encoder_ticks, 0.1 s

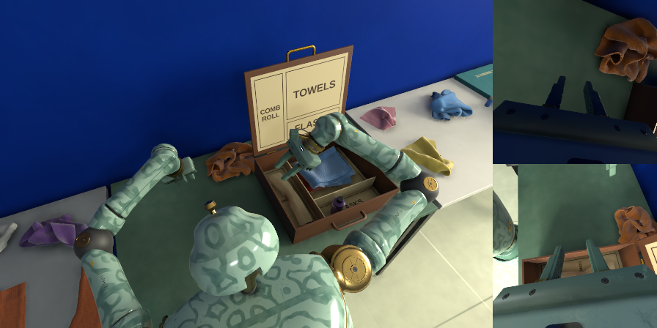R joints 136 76 -94 113 -74 90 -79, 473 -249 221, 11 66 -74, 99 0 14, 40. L joints 110 20 -77 83 111 -102 92, 652 43 126, 32 -21 -92, -7 -98 20, 34. Torso joints 157. Base. Camera -30 48 924, 62 -22 -75, -38 -92 -5
3593,2915,977,3339,1210,3070,1149,40,3302,2277,1172,2993,3309,892,3095,34,157,0,0,2048

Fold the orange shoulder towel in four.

3593,2916,977,3339,1211,3070,1148,40,3285,2214,1175,2896,3275,916,3048,34,157,0,0,2048
